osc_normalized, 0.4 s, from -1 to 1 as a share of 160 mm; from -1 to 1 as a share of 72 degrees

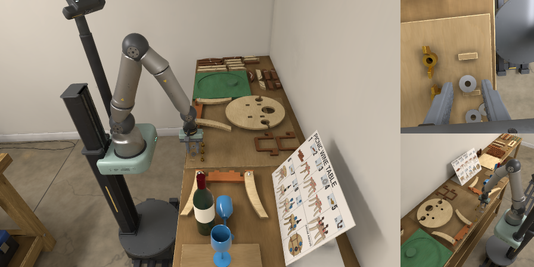R 355 3 45, 0 0 -100, -100 0 0, 36. Base. Camera 501 -976 929, -8 78 -62, 100 4 -8

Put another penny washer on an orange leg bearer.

[-0.003, -0.005, -0.127, 0.003, -0.003, -0.042, 0.35, 0.000, 0.000, 0.000]
